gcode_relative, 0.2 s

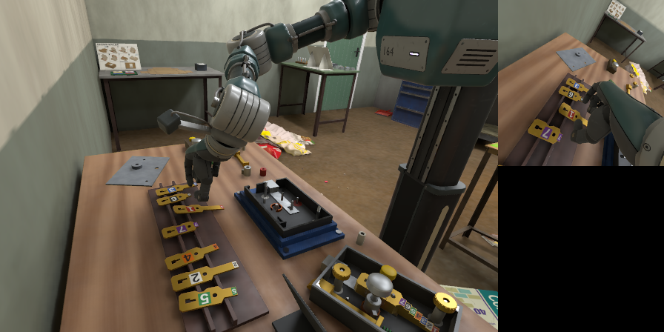R 526 55 60, 18 6 -98, 29 -96 -1, 23, tips 16 21 107, 16 74 109, 6 44 74, -10 41 65, -21 39 59. Base. Camera 508 532 361, -17 -88 -45, -98 17 4

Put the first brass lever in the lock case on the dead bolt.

G91 G1 X-1.6 Y-4.6 Z-18.3 A0.5 B-1.2 C0.0 S19.5
M100 (ring) 0.1 -1.0 -0.1
